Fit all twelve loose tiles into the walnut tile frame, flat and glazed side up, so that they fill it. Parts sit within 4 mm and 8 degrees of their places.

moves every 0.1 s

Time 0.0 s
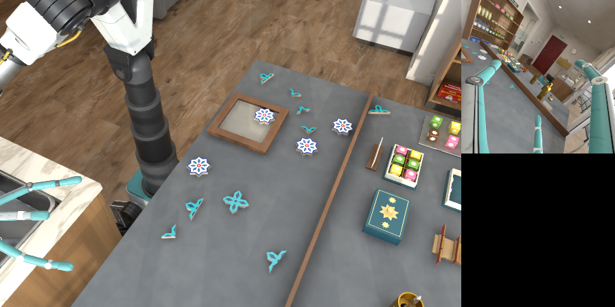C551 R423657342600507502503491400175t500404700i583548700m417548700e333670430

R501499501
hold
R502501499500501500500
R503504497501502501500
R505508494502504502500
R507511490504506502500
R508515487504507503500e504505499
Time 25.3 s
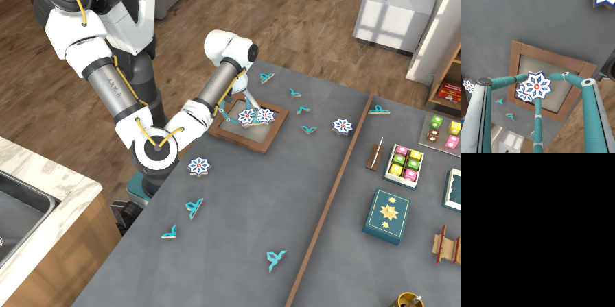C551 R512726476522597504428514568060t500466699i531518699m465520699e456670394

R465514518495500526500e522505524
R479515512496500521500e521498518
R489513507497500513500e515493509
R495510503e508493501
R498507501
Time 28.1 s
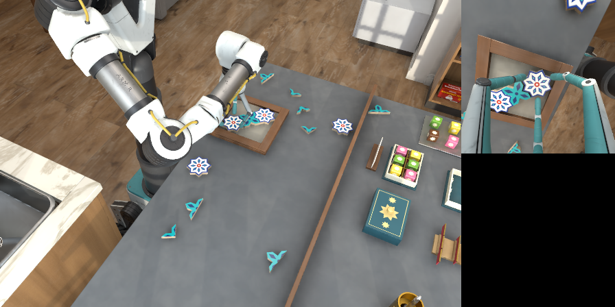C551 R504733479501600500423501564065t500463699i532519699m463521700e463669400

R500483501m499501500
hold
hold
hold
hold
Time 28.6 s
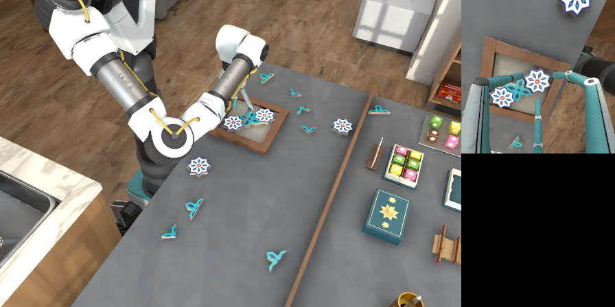C551 R504729478501600500423500564073t500458700i537521699m462522700e465668399

B499501500
B495507500
B486517501
B476529501
B469539501
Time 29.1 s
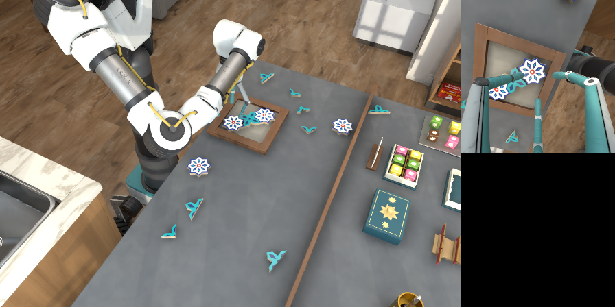C551 R501729489501600501423500564073t500458700i537521699m462522700e464668409

B466545501
B465545501
B467540501
B472531501
B481521501
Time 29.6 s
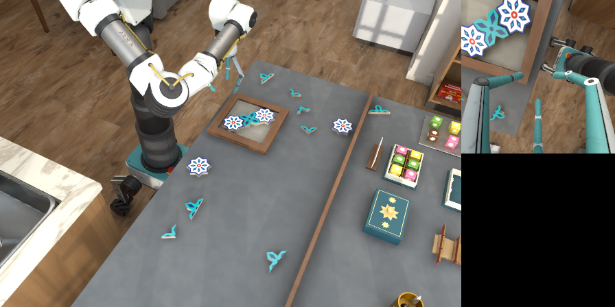C551 R497729519501600499423501563073t500458700i537521699m462522700e459668437

B491509500
hold
hold
hold
hold
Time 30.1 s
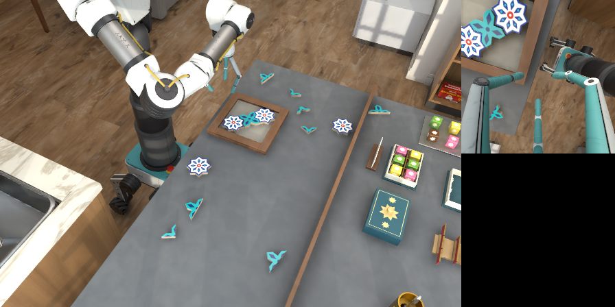C551 R496729517501600500423500563073t500458700i537521699m462522700e457668438

hold
hold
hold
hold
hold
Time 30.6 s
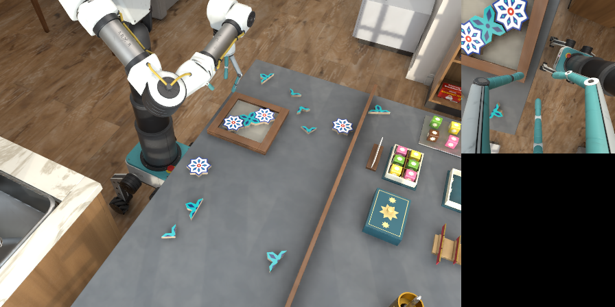C551 R497729519501600500423500563073t500458700i537521699m462522700e458668440

hold
R497493495501500494500t500495500i504502500m497502500
R495488488502499490500t500490500i509505500m492505500
R495485474501498491500t500489500i509505500m491505500
R497486459500497496500
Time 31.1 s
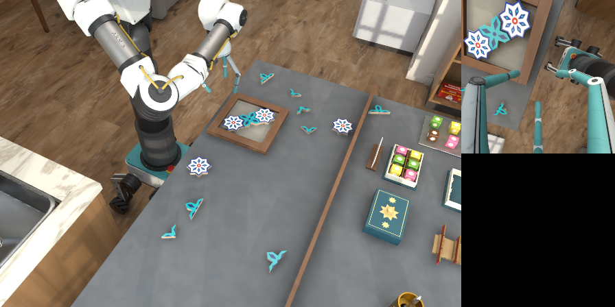C551 R496726514509600501422506562093t500447700i545526700m454527700e454666434

R500488441499496500500
R502491427498496501500
R500493415498495502500
R495495408497495502500
R487497405497494502500
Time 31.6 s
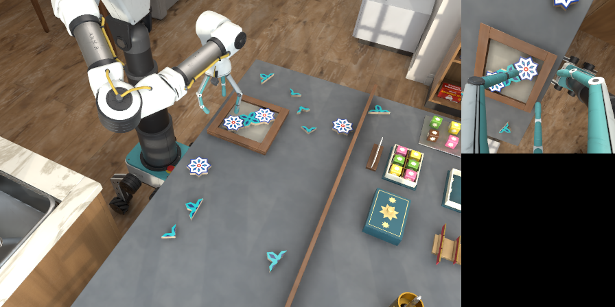C551 R495723482507600500418506557096t500446700i546527699m453527700e436656416

R479500405497494500500
R470503408497494500500
R465506414496495499500
R464509427496495499500
R467513442
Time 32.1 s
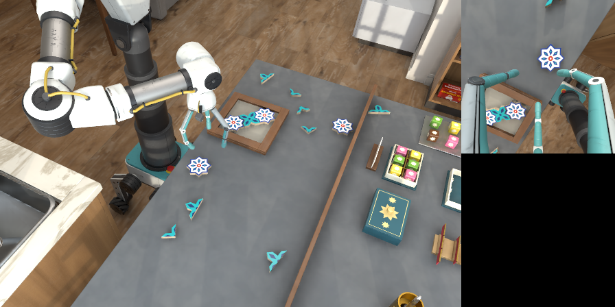C551 R483725448508600496414508550096t500445700i546527699m453527700e406644404

R475518459500497504500e462484494
R484522472504498508500
R492520485
R497517493503499505500
R498511499
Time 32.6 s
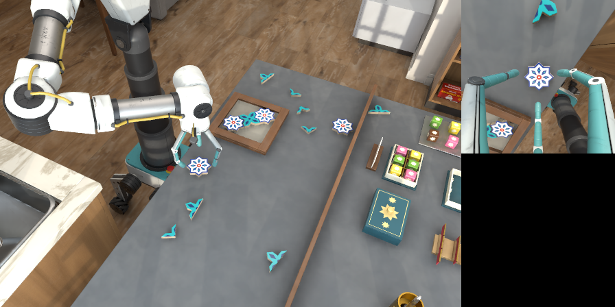C551 R477733438500600500412500548096t500445700i546527699m453527700e397641403

R499506501500500501500
R499503501
hold
hold
hold
R499503500t500502500i498499500m502499500
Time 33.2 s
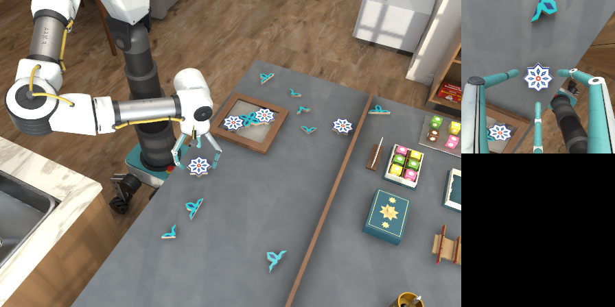C551 R476735438500600500413500549096t500445700i546527699m453527700e398642403

R499508499t500505500i496497500m504498500
R498512499m504498500
R499513500t500505500i496498500m504498500
R499510501t500505500i495498500m504498500
R500507501t500505500i496498500m504497500
